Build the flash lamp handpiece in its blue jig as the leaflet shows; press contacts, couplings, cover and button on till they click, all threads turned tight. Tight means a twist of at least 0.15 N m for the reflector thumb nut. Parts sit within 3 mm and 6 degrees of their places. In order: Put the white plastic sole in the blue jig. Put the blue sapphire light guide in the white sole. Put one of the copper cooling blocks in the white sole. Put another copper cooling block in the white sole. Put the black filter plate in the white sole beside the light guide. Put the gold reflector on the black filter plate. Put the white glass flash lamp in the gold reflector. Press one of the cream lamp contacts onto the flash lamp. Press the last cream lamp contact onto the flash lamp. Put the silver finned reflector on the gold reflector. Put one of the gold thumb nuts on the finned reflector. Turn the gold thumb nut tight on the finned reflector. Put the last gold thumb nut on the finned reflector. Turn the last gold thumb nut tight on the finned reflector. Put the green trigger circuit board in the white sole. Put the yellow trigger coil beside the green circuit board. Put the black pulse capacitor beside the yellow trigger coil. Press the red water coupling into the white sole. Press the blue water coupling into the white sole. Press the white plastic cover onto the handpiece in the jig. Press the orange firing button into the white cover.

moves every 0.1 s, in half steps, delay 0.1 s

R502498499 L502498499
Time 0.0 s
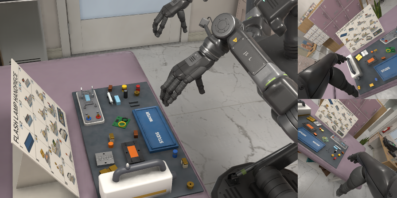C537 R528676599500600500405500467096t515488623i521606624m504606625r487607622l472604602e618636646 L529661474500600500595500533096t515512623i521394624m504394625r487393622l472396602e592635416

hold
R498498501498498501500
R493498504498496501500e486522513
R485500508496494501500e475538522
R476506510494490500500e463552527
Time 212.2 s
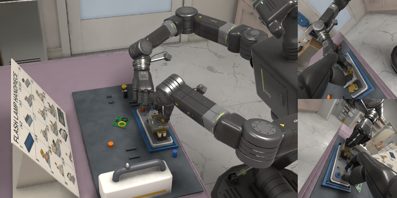C537 R505723536502596473511473404009t515528626i516560625m507543574r490540566l479539559e546679632 L520712509500600501520501402012t518466624i524439625m506440625r490457555l478458551e572662426

Rt499494500 L504498501t493474489
R502498499t499495500
Rt499497500
Rt500499500
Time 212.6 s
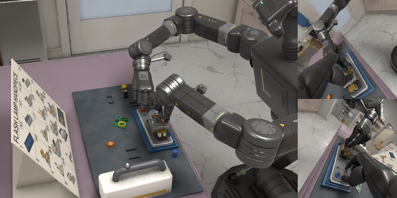C537 R505722536502596473511473404012t514525626i516560625m507543574r490540566l479539559e546679632 L520712509500600501520501402012t518466624i524439625m506440625r490457555l478458551e572662426

Rt500502500 Lt492474489
R502500501t500499500i499505500 Lt495481493i498509497m500508496
R504512501t499494500i499511500 Lt498493498i499503499m500503499
R506524502t500488499i500516500 Lt501500500i500499500m500499500
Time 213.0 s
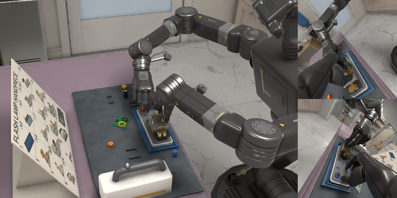C537 R505723536502596473511473404012t514526625i515562625m507543574r490540566l479539559e546679632 L520712509500600501520501402012t517467624i524439625m506440625r490457555l478458551e572661426

R508524502t500485499i500513500 Lt501501500i500499500
R506524502t501483500 Lt500501500i500498500m500498500
Rt502481501 L500498500t500501500i500497500m500498500
R504520501501498498500t502479501 L501492498t500503499i500496500m500496500
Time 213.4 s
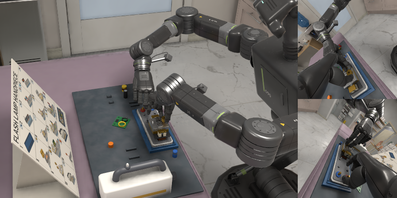C537 R506723536501596473511473404019t513526622i515577625m507543574r490540566l479539559e546679632 L520712509500600501520501402017t518469625i524438625m506438625r490457555l478458551e572662426

Rt503478502 L501464496i500498500m500496500
R504516501t503476502 L503436488499494502500t499503500
R505498504501500498500t503475502 L511418461499476502500t498502500i500499500r500501502l500501501e533446470
R505478504t503474502 L517418430498456499500r500502506l501502505e561434444
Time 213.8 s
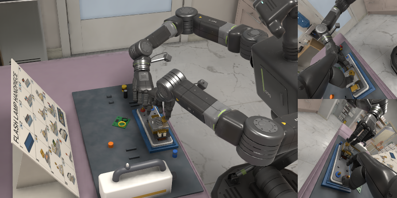C537 R505723536502596473512473404023t514523622i515577625m507543574r490540566l479539559e546679632 L520704508500600501523501403024t518473624i524435625m506434625r490457555l478458551e575656424

R506458502t503477501 L523426403500440500500t498500500m501500500r500502505l500502504e582436429
R501444502500498500500t500501500e500490500 L529436388500432500500r500502507l501502506e598438425
R493468533507486504500t498514500e498490499 L533462381500428500500e600452432
R479498569514474508500t498516500e498492499 L529482381501426498500r500501504l501500504e599464442
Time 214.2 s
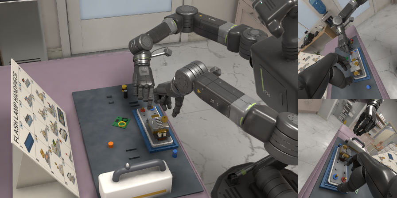C537 R506717537502597474512474404046t517499624i515577625m507543574r490540566l479539559e546677633 L524691492499600500555501417025t516473624i524434625m506434625r490459561l478461555e589646413

R469516604522460510500t499510500e495492495 L526498393501432498500r500500502l500500502e588478454
R465522619526454509500t500505500e489496489 L521506408500442500500e570488465
R465524617527452508500e482496483 L518512426498454499500r500500501e550492477
R472526600524458505500 L513514446498466499500
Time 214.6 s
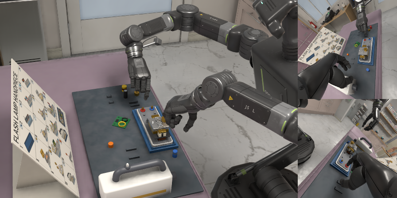C537 R499719558500599489540490409030t515515624i515577625m507543574r490540566l479539559e545676632 L530690468499600501589501454025t515473624i524434625m507434625r490460565l478461559e610640401

R481532569518470501500 L509508469498482499500
R488536542512482501500
R497528518
R500510506 L502498501500500500500
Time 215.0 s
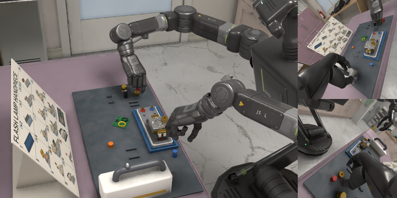C537 R495726572500600499556499417029t515516624i515577625m507543574r490540566l479539559e544677630 L531691463499600500594501465025t515473624i524434625m507434625r490460566l478461559e612641400

hold
hold
hold
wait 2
R501498496
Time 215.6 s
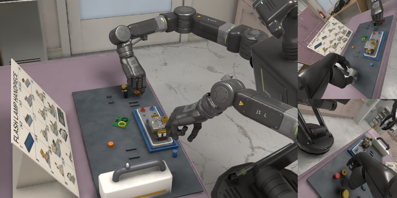C537 R495726572500600500556500417029t515516624i515577625m507543574r490540566l479539559e544677630 L531691463499600500594501465025t515473624i524434625m507434625r490460566l478461559e612640400

hold
hold
hold
R502504499t500502500i500498500
R502512501t500504500i500496500
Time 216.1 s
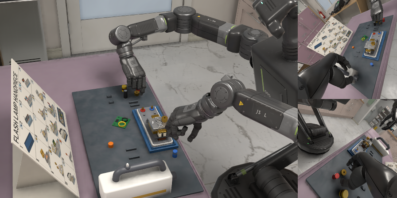C537 R495726571500600500556500417029t515516624i515577625m507543574r490540566l479539559e543677629 L531691463499600500594500465025t515473624i524434625m507434625r490460566l478461559e612640400

R502518501i500496500
R502520501t500504500i500496500
R502512499t500504500i500496500
Rt500504500i500496500
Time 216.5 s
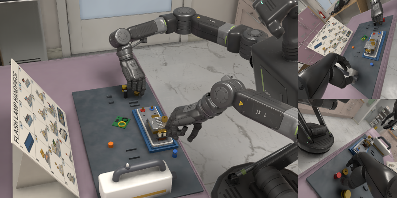C537 R495730572500600500556500417023t515520624i515573625m507543574r490540566l479539559e543678629 L531691463500600500594500465025t515473624i524434625m507434625r490460566l478461559e612640400

Rt500504500i500496500
Rt500504500i500496500
Rt500504500i500496500
Rt500504500i500496500
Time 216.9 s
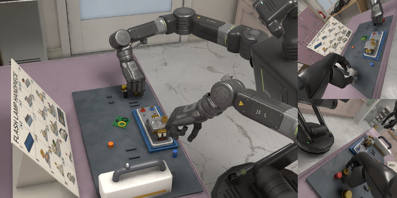C537 R495731571500600500556500417015t516525624i515568625m507543574r490540566l479539559e543678629 L531691463499600500594500465025t515473624i524434625m507434625r490460566l478461559e612640400

Rt500504500i500496500
Rt499504500i500496500
Rt499504500i500496500
R502492499t499502500i499500500
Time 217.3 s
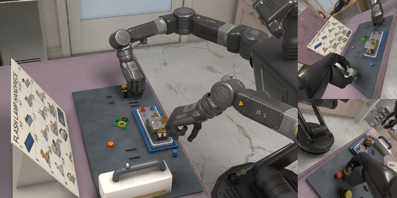C537 R495731571500600500556500417010t515529625i515564626m507543574r490540566l479539559e543678629 L531691463499600500594500465025t515473624i524434625m507434625r490460566l478461559e612640400

R503464497t501506498i501494498
R503432488t502512496i502488496m500500497r500500497l500500498
R510412457500506500500t502516494i503483494l501500497e485470486
R520414420502510499500m500500497r500500497e478468475
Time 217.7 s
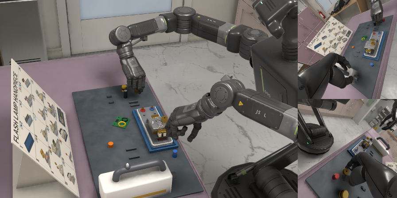C537 R495722570500600500556500417007t515531624i516563625m507544572r490540564l479539558e543675629 L531691463500600500594500465025t515473624i524434625m507434625r490460566l478461559e612640400

R526424391502512499500m500500497r500500497l501501497e472472465
R530436378500514500500t501512497i502487496m500500497r500500497e468478458
R530450371500514500500t501507499i501492498m500500497r500500497l500500498e466480451
R533462368500516500500t501506499m500500497r500500497l500500498e462482442
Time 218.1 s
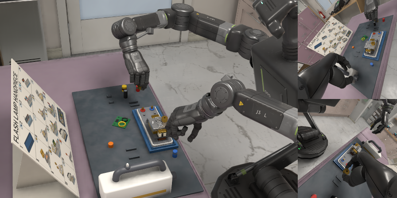C537 R500708548500600501548501412007t515531624i516562625m507544569r490540561l479540555e537670621 L531691463500600500594500465025t515473624i524434625m507434625r490460566l478461559e612640400

R533482366498516499500i501493498m500500497l500500498e462484435
R533494366498516501500t501509497i501491497m500500497r500501498l500501498
R529508379499514502500t501511497i501490497m500500497
R525510395500512500500t501513496i501488496m500501498r500501498l500501499
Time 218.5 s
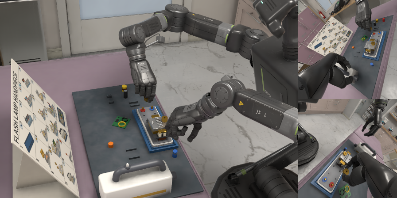C537 R507705522500600501539501408007t516530624i516562625m507544565r490540558l479540552e530667608 L531691463499600500594501465025t515473624i524434625m507434625r490460566l478461559e612640400

R520512420498510499500t501514496i502486496m500501498r499501499l500501499e479498448
R514512442t502516495i503485495r499501499e486494461 L502498501
R509506469498504501500r499501499e493498479
Rt502514496i502487496r500501499
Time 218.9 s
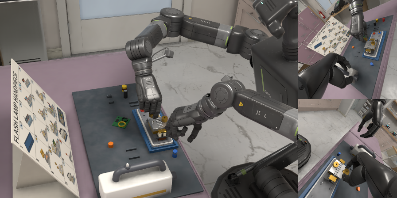C537 R510708507501600501534501406007t516531624i516562625m507545563r490542557l478542551e527666599 L531692463500600500594500465025t515473624i524434625m507434625r490460566l478461559e612640400

R502498501t501508498i500492498r500501499
Rt501506498i500494498
Rr500501500
Rt500506499m500500501
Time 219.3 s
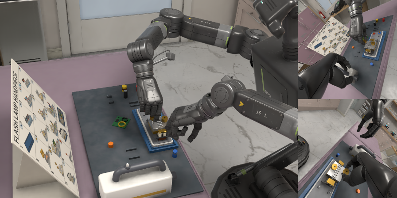C537 R510708506501600500533500406008t516531624i515562625m507545563r490542556l478542551e527666599 L531692463499600500594501465025t515473624i524434625m507434625r490460566l478461559e612640400

hold
R501498502
hold
R501498502
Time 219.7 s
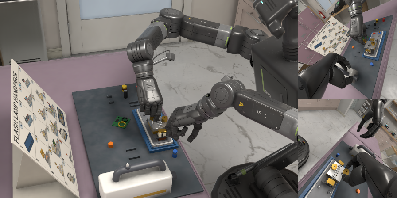C537 R510708506501600500533500406008t515530624i515562625m507545563r490543556l478542551e527667600 L531692463499600500594501465025t515473624i524434625m507434625r490460566l478461559e612640400

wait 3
R503500503502500501500
R505502504
R504506501
R502506501
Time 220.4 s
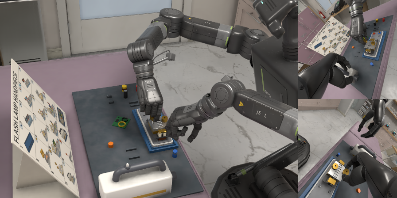C537 R511709507500600501533501406008t515530624i515562625m507545563r490543556l478542551e527667600 L531692463499600500594501465025t515473624i524434625m507434625r490460566l478461559e612640400

R502508501
R502506501
R502506501t501508498
R502506501
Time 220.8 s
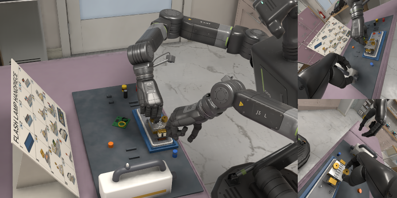C537 R511711507501600501533501406008t515530624i515562625m507545563r490543556l478542551e527667600 L531692463499600500594501465025t515473624i524434625m507434625r490460566l478461559e612640400

R502508501
R502506501
hold
Rt501508498
Rt501510497i501491498
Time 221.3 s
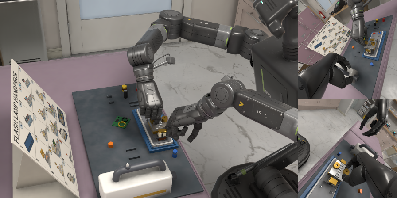C537 R511712507500600501533501406007t516531624i515562625m507545563r490543556l478542551e527668600 L531692463499600500594501465025t515473624i524434625m507434625r490460566l478461559e612640400

Rt501512496i501489497m500500499
Rt501509498i501491498 Lt500503500i500497500m500497500
Rt500503499i500497499m500501500
Rt500499500i500501500m500500501 L502498501500498500500
Rt500498500i500502500
Rt500498500i500502500 L502498501500500500500
Rt500498500i500503500
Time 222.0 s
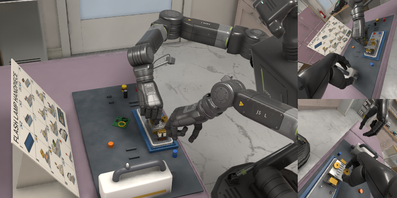C537 R511712507501600501533501406010t516529624i515563625m507545564r490543556l478542551e527668600 L531692463500600500594500466030t515476624i524431625m507431625r490460566l478461559e612640400

Rt500497500i500503500
R501496502t500497500m500500502r500499502l500499501
R501490502i500502500m500500506r500497504l501497503 L500498506500496500500
R500470506m499498507r500498506l500498505 L490502528500478500500
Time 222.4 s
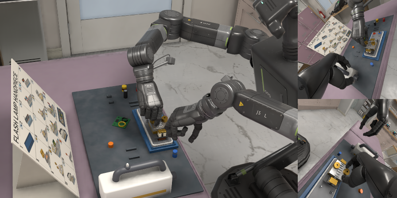C537 R511712507501600501533501406014t515526624i515567625m507545564r490543557l478541551e527668600 L531692463500600500594500465030t515476624i524431625m507431625r490460566l478461559e612640400

R498452514496502499500r500499503l500499503 L477508554500454500500
R493460546488510499500i500501500m499500505r500500502l500500502 L466512578498434499500
R491486578480516497500m500500502r500500502l501500502e537516589 L460514591498422499500e402434620
R487512606474520495500m500500502e557532616 L456516598499414502500e397440648
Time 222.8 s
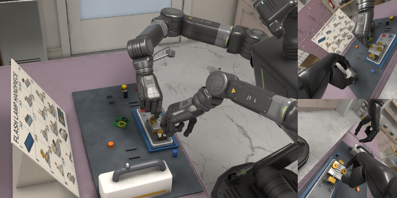C537 R510705512501600496529496404015t515525624i515569625m506543572r490540562l478539556e530668610 L526694473501600500600499498030t515476624i524431625m507431625r490460566l478461559e598630416

R486526617472522494500m500500502r500500502e571542619 L455516602499410502500e393468659
R488538604474520495500r500500502l500500502e572542601 L456516598499410502500e396504658
R490548582481516495500m500501501r500500502 L457518596500414500500e407528657
R493550546488510497500r500500502l500500502 L461518587501420502500e419550641
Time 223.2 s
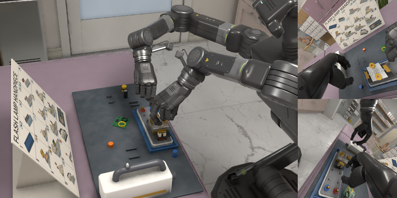C537 R507710531503598480516480403016t515525624i515569625m506543574r490540564l479539558e541674627 L517697491500600499587500550030t515476624i524431625m507431625r490460566l478461559e582626439

R500546516 L469522574499432502500e431574614
R504532499 L480534548500454500500e443584571
R502512499 L489540524500476500500e461570535
R502498499500500500500 L498528506499490502500e480540511
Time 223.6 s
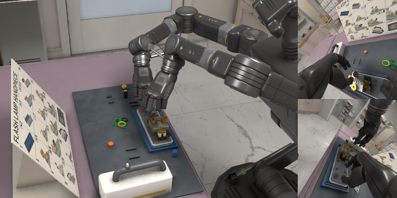C537 R506720537503597474512474404016t515525624i515569625m506543574r490540566l479539560e546678632 L510703506501600499553500585030t515476624i524431625m507431625r490460566l478461559e566642463

Le493518509
hold
L502498501
hold
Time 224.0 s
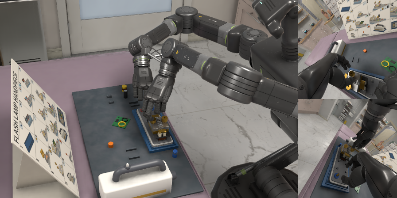C537 R506719537503597474512474404016t515525624i515569625m506543574r490540566l479539560e546678632 L510706507500600499551501586030t515476624i524431625m507431625r490460566l478461559e565643464

hold
hold
R503496497
hold
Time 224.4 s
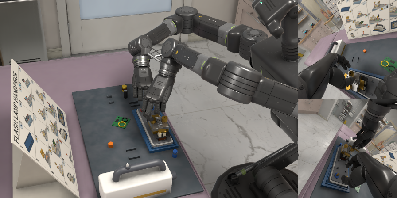C537 R506720537504597474511474404016t515525624i515569625m506543574r490540566l479539560e546678632 L510706507500600499551501586030t515476624i524431625m507431625r490460566l478461559e565643464

hold
hold
Rt500504500i500496500 L505506497502500499500t500496500i500503500m500503500
R502500499 L505516495502502499500t500493499i499502500m500503499r500500499e492526485
R502508499t500504500i500496500 L505526495t500498500i500501500m500502500r500499500e485542486
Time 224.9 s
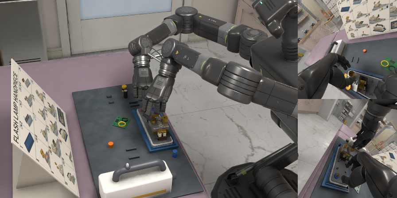C537 R506720537503597474511474404013t515527624i516567625m506543574r490540566l479539560e546678632 L510707507500600500551500586027t515474624i524432625m507432625r490460566l478461559e565645463

R502518499t500504500i500496500 L503530497t500496500i499501500m500502500e487544486
R502520499i500496500 L502518499t501487497i499506499m499506498r500500498l501499498e490530497
R502518499t500503500i500496500 Lt500499500i500501500m500501500r500501500l501500500e496514499
R502514499i500497499 L502498499t500504501m500499501r500500501l500500501
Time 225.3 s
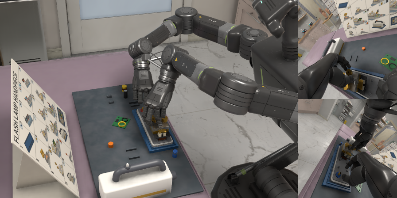C537 R506723537504597474511474404007t515531624i516563625m506544574r490540566l479539560e546679632 L510712507501600500552500586019t515469624i523434625m506435625r490459565l479461559e563651461

R502514499t500507499i501492498m500500498r500500498l500500498 Lt500506501i501498501m500497501
R502514499t501512497i502487496m500500497r500500497l501500497
Rt501513496i502486495m500500497r500500497 L501500498502500501500t500501500
Rt501509497i502490496m500500497r500500497l501501497
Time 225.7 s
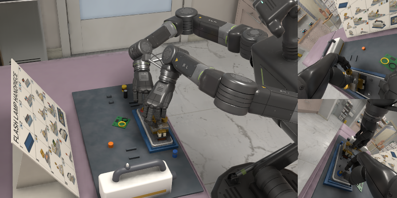C537 R506725537503597474511474404000t516542621i517554623m506544572r490540564l479539557e546680632 L510712507500600500552500586025t515473624i524433626m506434625r490460566l478461560e563651460

Rt499489503i499507502m500500502r500500502l500500502
Rt498486504r500500502l500500502
Rt498484504m500500502l500499502
R502506499t498483504i499503501m500500502r500500502l500500502
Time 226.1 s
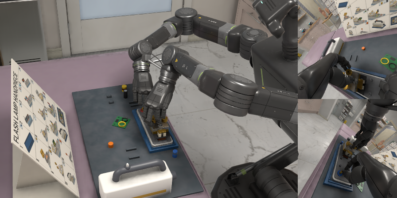C537 R506725536503597474512474404000t516542622i516559625m506544573r490540564l479539558e546680632 L510712507500600501551499586025t515473624i524433626m506434625r490459566l478461560e563651460

Rt498482505 L502496501
Rt498481504
Rt498481504
Rt497480504
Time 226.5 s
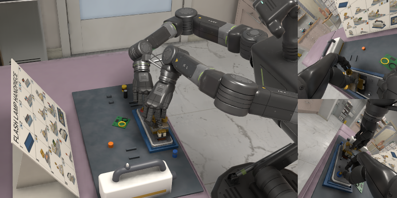C537 R506724536503596474512474404000t516538623i516561625m506544574r490540566l479539560e546680632 L510712507500600501552499586025t515473624i524433626m506434625r490459566l478461560e563651460

Rt497479504
Rt497478504
Rt497477504 L502498499500506500500t500495500i500506500m500504500
Rt497477504 L502498499500516500500e499512483
Rt497476503 L502498499500538500500t500495500i500507500m500504500e497532460
Rt497476503 L502498499500564500500t500495500i499502499m500505500e501534436
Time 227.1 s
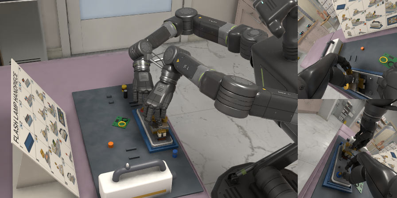C537 R506724536503596474511473404001t515536624i516561625m506544574r490540566l479539560e546680632 L510712507500600501562499579017t515469625i524437626m506437625r490459566l478461560e563654457

L502498499500588500500t499500500
Rt497476502 L502498499500608500500t500496498i499506498m500501499
L502498501502618501500t501486495i499512497m500504497r500500497l501500498e532514399
L502498501502620501500t502476491i498516495m500508495
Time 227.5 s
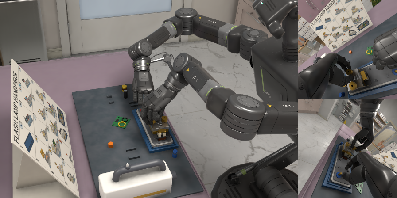C537 R506724536503596474511474404003t515534624i516561625m506544574r490540566l479539560e546680632 L511712506501600500598499522014t515467624i524438626m506439625r490459566l479461560e566657439

Rt497477503 L502496499502616501500t503473489i497517494m500512495r500500497l501500497
L502498499502606501500r500500497l501500497e525532440
Rt497478503 L500498500502598501500r500500497
L500496500500596500500r500500497l500500498
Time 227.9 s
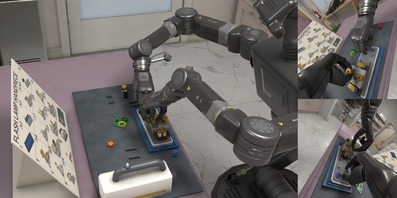C537 R506723536503596474511474404004t515533625i516561625m506544574r490540566l479539560e546680632 L511712506501600499586499449011t515465624i525439626m506439625r490460562l479461556e572663426

Rt496477502 L502498501500594500500r500500497l500500498
L502498501500594500500
L502498501502594501500r500499497l500499498e479536531
L502498501500600500500
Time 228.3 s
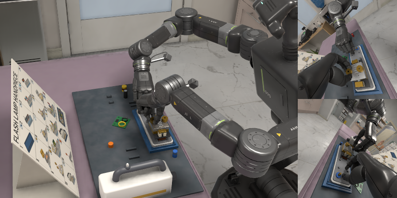C537 R506723536503596474511474404004t515533625i516561625m506544574r490540566l479539560e546680632 L510712506501600499538499407011t514465624i525439626m506439625r490460559l479461554e570672428

L502498501500606500500
Rt496478501 L502498501500614500500t505475489i496516494m499512494r499499498l500499498
L502498501500614500500e459488619
L502500501500612500500e464462635
